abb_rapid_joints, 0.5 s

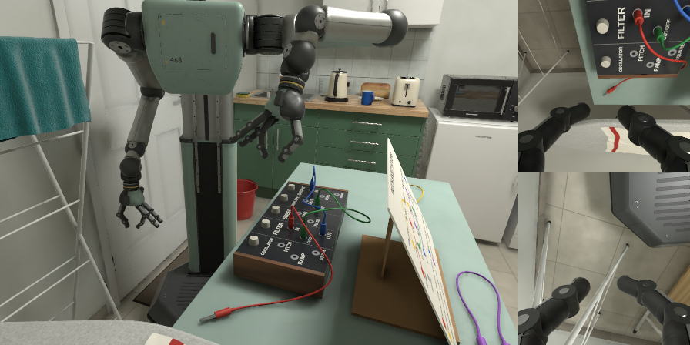R joints -57 1 6 107 -5 -42 -88, 88 -277 626, 13 -5 -99, 1 100 -5, 25, tips 0 -22 145, 23 102 129, 0 20 147, -23 102 129. L joints 100 71 -97 135 -67 -10 33, 481 250 1055, 37 -24 -90, 50 87 -3, 25, tips 0 22 145, 23 -102 130, 0 -21 147, -23 -103 129. Torso joints 807. Base. Camera 1181 210 1281, -93 1 -36, 0 100 1
T_ROB_R: MoveAbsJ [-57.0,0.8,6.3,107.0,-5.2,-42.1,-88.3], vmax, fine, tool0;
T_ROB_R: g_MoveTo 24.7;
T_ROB_R: Set_thumb [0.0,-22.3,145.1];
T_ROB_R: Set_index [23.0,102.3,129.3];
T_ROB_R: Set_middle [0.0,20.2,146.7];
T_ROB_R: Set_ring [-23.0,102.3,129.3];
T_ROB_L: MoveAbsJ [100.0,71.0,-97.0,134.8,-67.1,-9.8,32.8], vmax, fine, tool0;
T_ROB_L: g_MoveTo 25.2;
T_ROB_L: Set_thumb [0.0,22.3,144.7];
T_ROB_L: Set_index [23.0,-102.3,129.5];
T_ROB_L: Set_middle [0.0,-20.6,146.6];
T_ROB_L: Set_ring [-23.0,-102.5,129.3];
Set_torso [806.5];
Set_base [0.0,0.0,0.0];

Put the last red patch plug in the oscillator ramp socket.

T_ROB_R: MoveAbsJ [-57.1,0.8,6.2,107.2,-5.0,-42.1,-88.4], vmax, fine, tool0;
T_ROB_R: g_MoveTo 25.2;
T_ROB_R: Set_thumb [0.0,-22.2,145.2];
T_ROB_R: Set_index [23.0,102.3,129.4];
T_ROB_R: Set_middle [0.0,20.9,147.0];
T_ROB_R: Set_ring [-23.0,102.3,129.4];
T_ROB_L: MoveAbsJ [107.9,54.4,-105.5,126.5,-76.5,-6.3,70.3], vmax, fine, tool0;
T_ROB_L: g_MoveTo 25.3;
T_ROB_L: Set_thumb [0.0,22.5,144.7];
T_ROB_L: Set_index [23.0,-102.0,129.8];
T_ROB_L: Set_middle [0.0,-20.8,146.3];
T_ROB_L: Set_ring [-23.0,-101.9,129.8];
Set_base [0.0,0.1,0.0];
